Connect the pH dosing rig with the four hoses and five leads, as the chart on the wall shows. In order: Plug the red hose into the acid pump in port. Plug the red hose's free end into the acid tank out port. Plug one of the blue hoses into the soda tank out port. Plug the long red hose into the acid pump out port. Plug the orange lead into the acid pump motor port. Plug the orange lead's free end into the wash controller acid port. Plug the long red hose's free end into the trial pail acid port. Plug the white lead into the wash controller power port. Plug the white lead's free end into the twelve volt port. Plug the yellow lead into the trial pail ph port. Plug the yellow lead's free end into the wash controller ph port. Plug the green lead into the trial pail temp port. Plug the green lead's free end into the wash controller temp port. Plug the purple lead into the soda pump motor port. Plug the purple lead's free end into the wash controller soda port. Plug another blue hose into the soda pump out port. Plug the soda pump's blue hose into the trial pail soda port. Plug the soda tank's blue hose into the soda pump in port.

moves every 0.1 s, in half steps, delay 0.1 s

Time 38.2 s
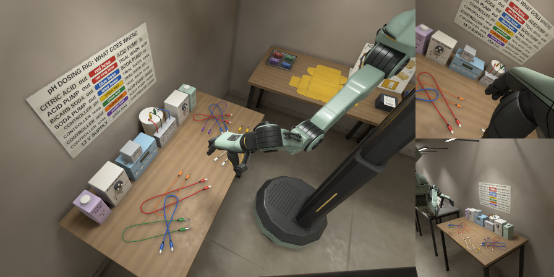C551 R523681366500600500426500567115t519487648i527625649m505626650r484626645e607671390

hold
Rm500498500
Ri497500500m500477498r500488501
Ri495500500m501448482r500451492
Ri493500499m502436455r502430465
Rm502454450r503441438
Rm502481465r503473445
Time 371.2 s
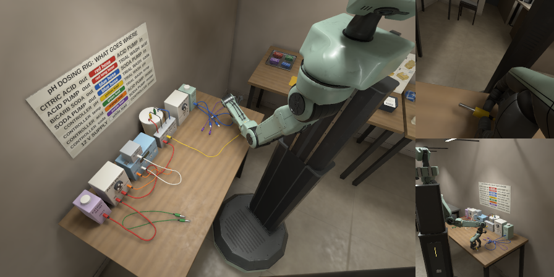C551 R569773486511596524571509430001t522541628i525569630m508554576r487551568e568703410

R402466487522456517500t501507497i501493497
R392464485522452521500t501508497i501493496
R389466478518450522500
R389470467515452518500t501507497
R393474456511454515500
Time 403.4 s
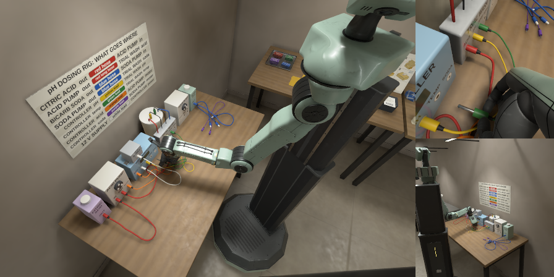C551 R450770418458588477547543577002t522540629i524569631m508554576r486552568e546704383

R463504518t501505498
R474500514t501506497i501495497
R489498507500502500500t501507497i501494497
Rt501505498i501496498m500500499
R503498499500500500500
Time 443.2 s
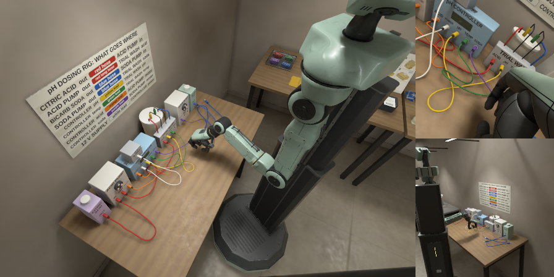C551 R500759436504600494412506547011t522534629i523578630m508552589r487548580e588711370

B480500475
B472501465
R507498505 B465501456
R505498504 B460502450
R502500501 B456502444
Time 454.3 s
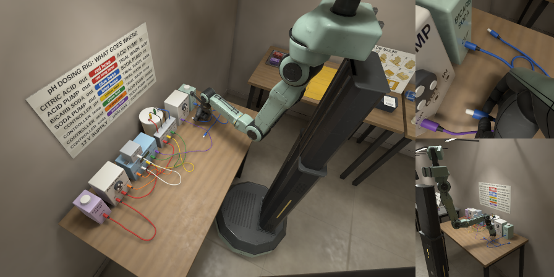C551 R493769500453584472545550574001t521540628i524568631m508554576r487552568e571709432

Rt502504499i501497498
R495500502r500500501
R481502510500502500500m500500501
R466504517501506498500
R460506521499506497500
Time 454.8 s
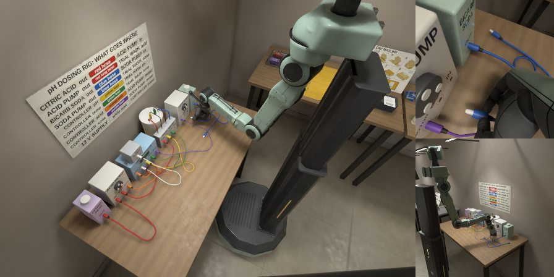C551 R490769502453584473546550573002t522540629i525568631m508554576r487552568e570709433

R460506521498504499500
R468502518i500496498
R479498511500502500500t501505497i500495497
R490498505t501505498i500496498m500500499r500500499
Rt501504498
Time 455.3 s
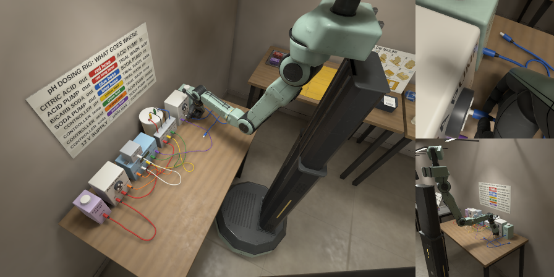C551 R481770506453584473549550571001t522540628i524568630m508554577r487552568e561706440

Rr500499500
Rm500500501
hold
R499500502
R497500503
R492498504
R485498505
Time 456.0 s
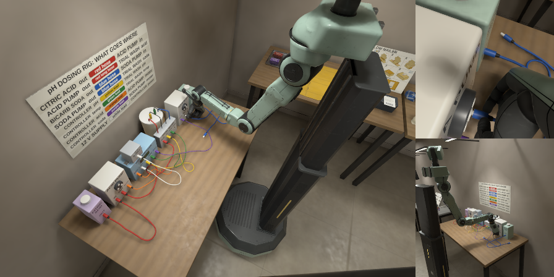C551 R481770507453584473549550571002t522540628i524568631m508554577r487551568e561705440

R485500507
hold
Rt502505498i501495498
Rt502506498i501494497m500500499
Rr500501500
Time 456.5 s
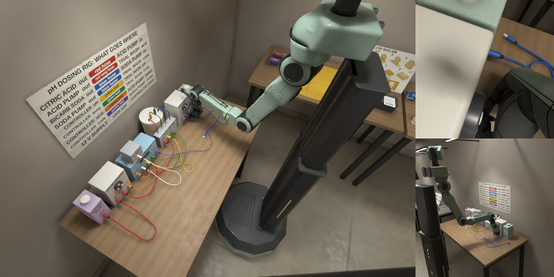C551 R479770507453584473549550571001t522540628i524568631m508554577r487551568e559705442

Rt502510496i502490495m500500501r500500501
Rt503517492i503484491
R495498502502500501500t504521489i504480488m500500501
R490498505503502503500m500500499r500500499
R486498508503504503500t504522488i503479487
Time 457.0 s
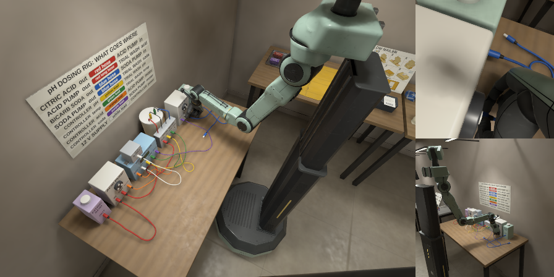C551 R479770507453584474549550571000t522541628i526568631m508554577r487551569e559705441

R484496509503504503500
R482496508502502505500
R479494509504502506500
R476494512504504506500
R472494513503502503500
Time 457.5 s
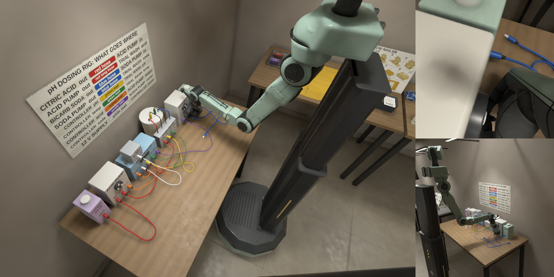C551 R477770508449583477549550571000t519542628i524568631m508554576r487551568e559705441

R469492514
R467492513
R472492513
hold
hold
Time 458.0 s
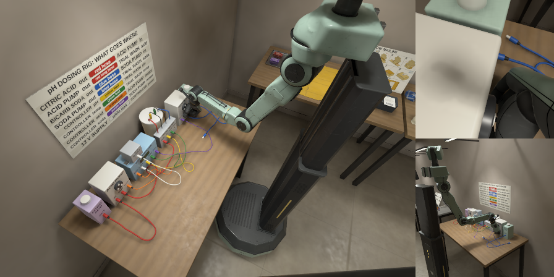C551 R475770509448583478550550571000t517543628i524568632m508554576r487551568e557704442

R492496505t507519490i504480487
R506502500t504509496i502490495
R507502498t499500500i499500500
Rt499500499i499501500
Rt499499500i500501500
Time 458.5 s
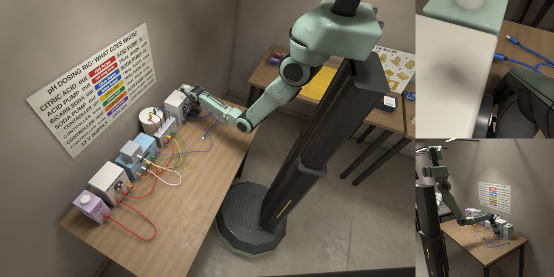C551 R475770509447582479549550572000t517542628i524568632m508554576r487551568e559705441

Ri500501500
Rt500499500i500502500
Rt500495500i499507499m500499502r500499502
Rt503491500i499511498m500499507r500498506
Rt505492500i499507499r500497508
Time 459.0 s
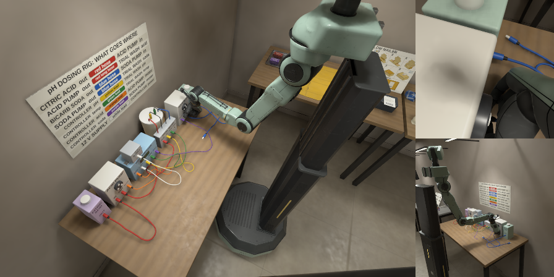C551 R476770509448582479549550571005t517539628i524572632m508553577r487551568e559705441

Rt504497501i500502500m500500507r500498507
R500500500t502502500m499500506r500500506
Rt501503500m499500505
Rm500500503
Rm500500502r500500501
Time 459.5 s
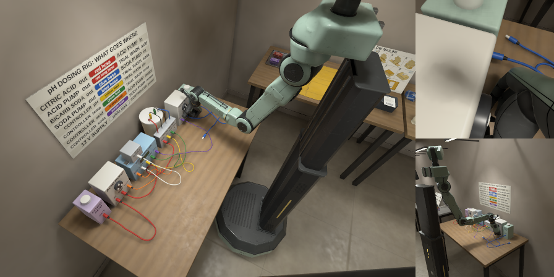C551 R476770509448582479549550571012t522534628i523578631m508552588r487548579e559705441

R502498501
R511490500
R523478500
R539468498
R553462496
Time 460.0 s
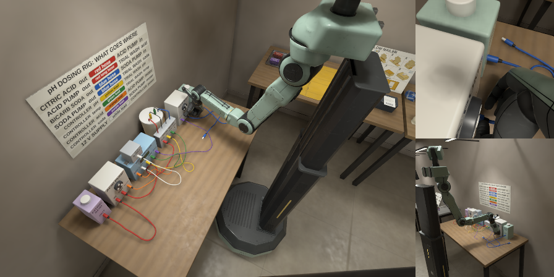C551 R480767509448582479549550571011t522535628i523578631m508552589r487548579e561706440

R551466494500498500500
R543474493500494500500
R541480492501480496500
R545484489505464493500
R546490474509448493500
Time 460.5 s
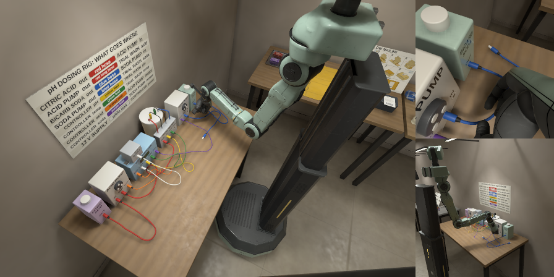C551 R494758507453584473539547579011t522535628i523578631m508552589r487548579e571709433

R548496458512434492500
R543502448513428494500
R537510441514428497500
R528516442517428496500
R521518455517428494500
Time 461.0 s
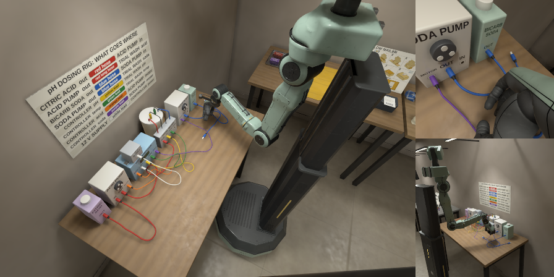C551 R507760492481591463482534592011t522535628i523578631m508552589r487548579e583711421

R517520466515428493500
R512520479514436492500
R505520491514448492500
R503522497510466495500
R503524499505484498500
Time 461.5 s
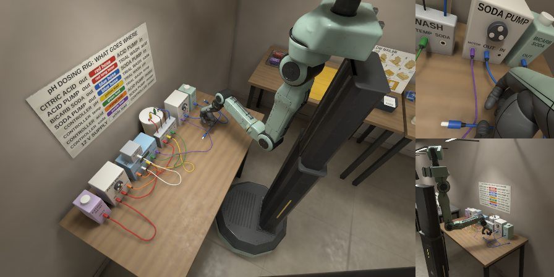C551 R510765487505596471439526575011t522535628i523578631m508552589r487548579e585711419

R500514500
R500504500
hold
hold
R495504490504490508500
R491510478505478515500
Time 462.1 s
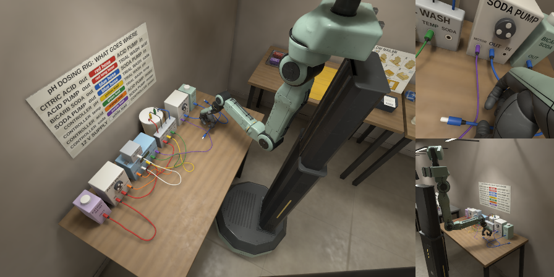C551 R511768487506596473436525573011t522535628i523578631m508552589r487548579e585711419

R491516467506468524500
R489520462504462529500
R490522469502470522500
R494520483501484515500
R498526493499492508500
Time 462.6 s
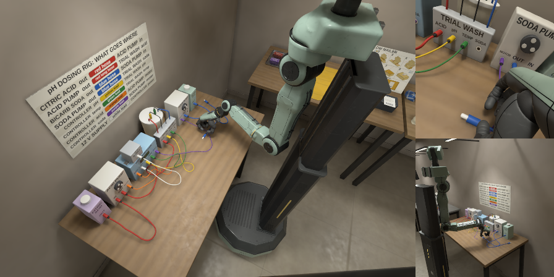C551 R507773479494597477415507552011t522535628i523578631m508552589r487548579e590711412

R500532500
R499532502
R500530500
R500520500
hold
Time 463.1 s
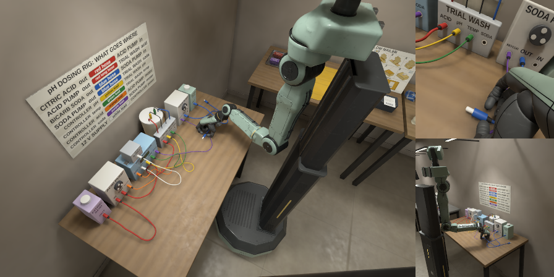C551 R507781479492597476413505550011t522535628i524578631m508552589r487548579e589711413

R501502498
hold
Rt500501500i500499500
Rt500504500i500495500
R501504498
Rt500504500i500496500
Ri500496501
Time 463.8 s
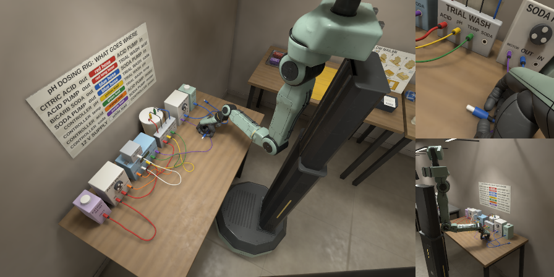C551 R507781479492597476414505550006t522538628i524574630m508552589r487548579e589711413

Ri500496501
Rt500502500i500496501
Rt500498500i500499500
Rt501503498i501496498m500500498r500500499
Rt501509495i502492495m500500496r500500496
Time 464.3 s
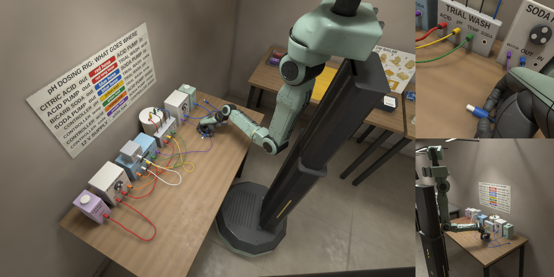C551 R507781479492597476414505550003t522539629i524571630m508552589r487548579e589711413

Rt501513494i502489494
R500502500t501511495m500500496r500500496
R500502500t501508498i501493498m500500496r500500497
Rt501508497i501492497m500500496r500500497
Rt502510496i502491496m500500496r500501497
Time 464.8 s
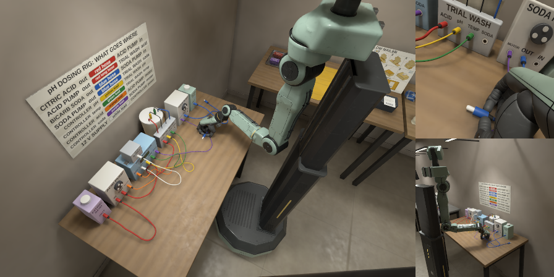C551 R507781479492597476413505550000t522541628i525569629m508552582r487549573e589711413

Rt502511495i502489495m500500496r500501497
Rm500500496r500501497
Rt502512495r500501497
R501500498m500501498
R498488493499500497500t502511496i502491496r500501498
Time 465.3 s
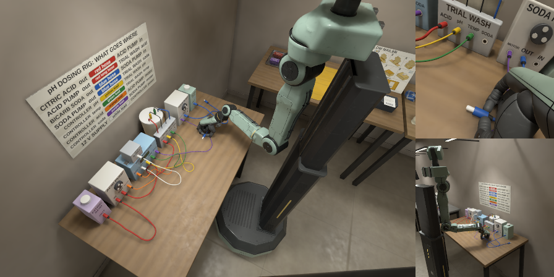C551 R507781479492597476414505550000t522541628i525569630m508553577r487550569e590711412

R496474483498498495500t502510496m500501499r499501499
R490462469496496492500t501508497i501492497m500501499
R487454450495494492500t501506497i501493497
R483446430490492486500t501507497i501492496
R481438414488492481500t501508496
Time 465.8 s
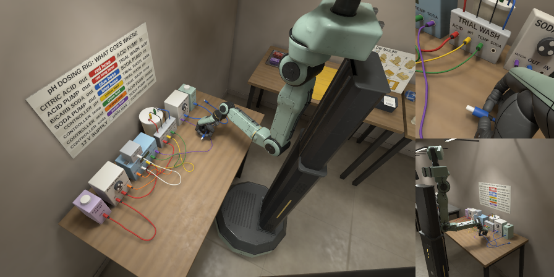C551 R505772469499596473413512547001t522541628i525569631m508554576r486551568e591711411

R485428409487504478500
R492420414485518477500
R500420425482532478500
R508422439484544481500
R507436458485554484500
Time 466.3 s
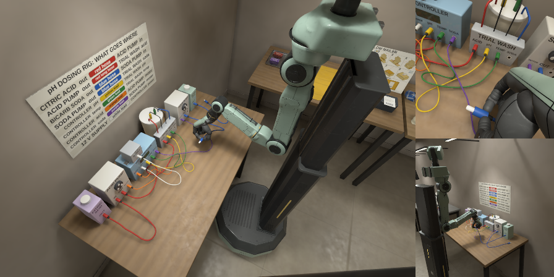C551 R504751446512591460426535557001t522541628i524569630m508554576r486551568e594711413

R501456481487562489500
R491480507491570495500
R481504534498576499500
R477522549504578500500
R473528554506576500500
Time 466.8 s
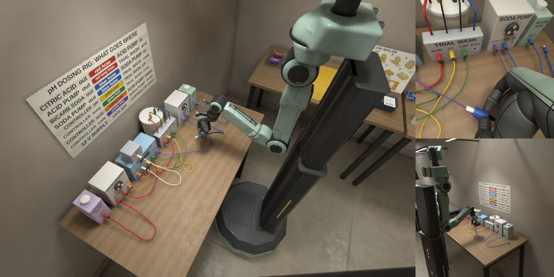C551 R501745447487588454477543587001t522542628i524569630m508554576r486551568e594711414

R468534558504574500500
R456550567502570501500
R444564571500562500500t502507498
R439570567500548500500
R443568556499534502500
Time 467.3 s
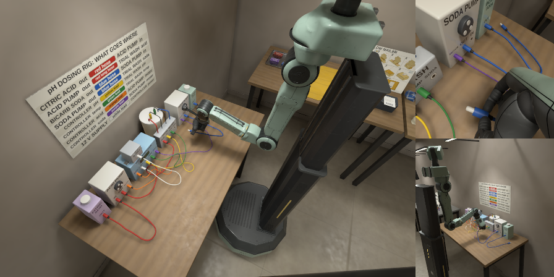C551 R488758465463589472535541584001t522541628i524569630m508554576r486551568e582711419

R458558538499520502500
R475540523499510502500
R490520509
hold
R500500500t502506498i501494497
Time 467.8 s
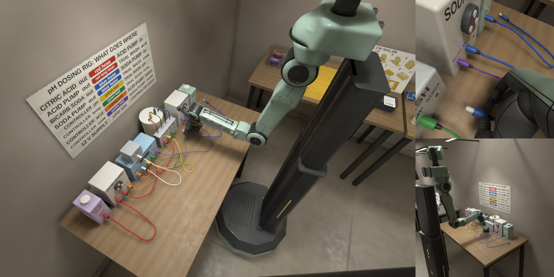C551 R479770473458588476545543578001t522541628i524569630m508554576r486551568e571710424

Rt502503499i501496498r500501499
R495500502r501500500
R479502509t501503499m500500501
R464502516500502500500
R458502521r500500501
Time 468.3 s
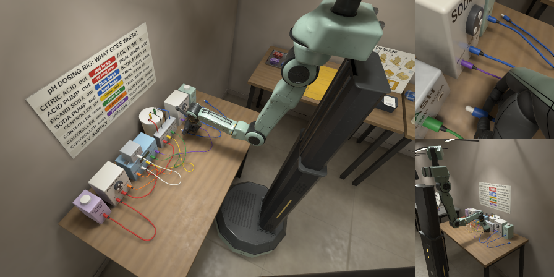C551 R476770474458588477545543578002t523540629i525569631m508554576r487551567e569709425

R461502519500502500500
R468500516t501504498
R479498511t501505498r500500499
R491498507t501504499
hold
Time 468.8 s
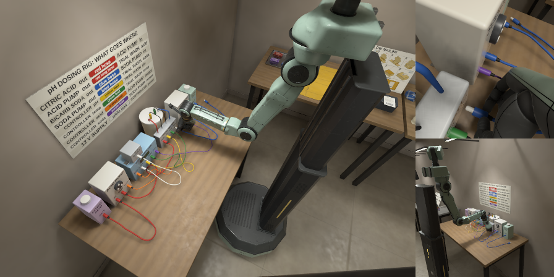C551 R468770479458588477546543578002t523540629i525569631m508554577r487551568e559707430

Rr500500501
hold
R498500499
R496498500
R492498504
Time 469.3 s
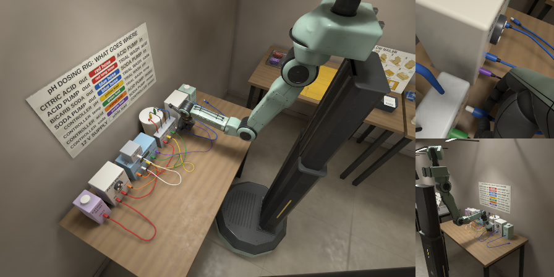C551 R467770479458588477546543578002t523540629i525569631m508554577r487551568e559707430

R487500506
R485500507
hold
Rt502505498
Ri501495497r500500499
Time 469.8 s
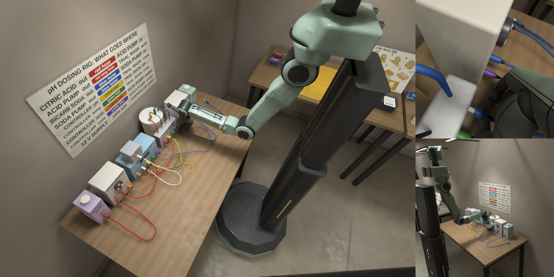C551 R465770480458588477546543578002t522540629i525569631m508554577r487551568e557706431

Rt502506497i501494497m500500499
Rt502510495i502491495m500499500r499500500
Rt503516492i503485492m500499501r500500501
R495498502t504521489i504481488
R490498505m500501500
